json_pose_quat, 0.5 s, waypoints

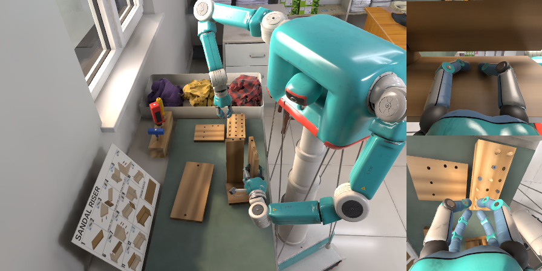R 217 -361 147, -13 3 -99, -38 92 8, 18, tips 0 -16 123, 16 0 123, 0 16 123, -15 0 124. L 288 -8 153, -42 -91 -1, 63 -30 72, 19, tips 0 18 122, 19 0 122, 0 -14 122, -13 0 122. Base. Camera 755 663 1090, -27 -68 -68, -90 43 -7
{"right": {"position": [0.217, -0.361, 0.147], "rotation": [0.061, 0.196, -0.978, -0.028], "gripper": 0.018, "thumb": [0.000, -0.016, 0.123], "index": [0.016, 0.000, 0.123], "middle": [0.000, 0.016, 0.123], "ring": [-0.015, 0.000, 0.124]}, "left": {"position": [0.288, -0.008, 0.153], "rotation": [0.579, 0.700, 0.119, -0.401], "gripper": 0.019, "thumb": [0.000, 0.018, 0.122], "index": [0.019, 0.000, 0.122], "middle": [0.000, -0.014, 0.122], "ring": [-0.013, 0.000, 0.122]}, "base": [0.000, 0.000, 0.000]}

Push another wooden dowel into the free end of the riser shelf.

{"right": {"position": [0.108, -0.404, 0.109], "rotation": [0.010, 0.202, -0.979, -0.003], "index": [0.016, 0.000, 0.124], "middle": [0.000, 0.016, 0.124], "ring": [-0.015, 0.000, 0.123]}, "left": {"position": [0.287, -0.008, 0.152], "rotation": [0.574, 0.704, 0.122, -0.401], "gripper": 0.004, "thumb": [0.002, -0.006, 0.107], "index": [-0.022, -0.002, 0.078], "middle": [0.007, 0.025, 0.087], "ring": [0.022, -0.005, 0.090]}}
